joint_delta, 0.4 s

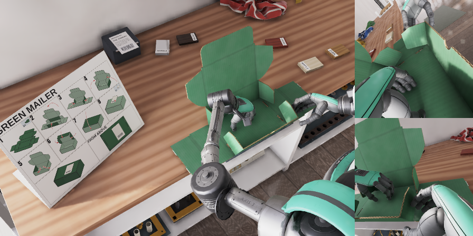R joints -34 13 27 125 76 -51 8, 343 -262 903, 27 78 -57, 95 -32 0, 44, tips 15 18 124, 20 75 126, 4 77 125, -13 77 122, -28 79 110. L joints 63 8 -77 64 88 -58 -50, 468 -118 867, 0 -1 -100, 8 100 -1, 50, tips 15 -16 124, 21 -81 126, 4 -80 125, -13 -82 121, -28 -85 109. Torso joints 324. Base. Camera 18 594 1924, 46 -42 -78, -68 -73 -1

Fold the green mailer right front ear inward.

R485512421526414610603468t501522496i500488498m500492499r500492500l501492499 L492499497488499503489504t500503500i500500500m500500500r500500500 T499 B500500500
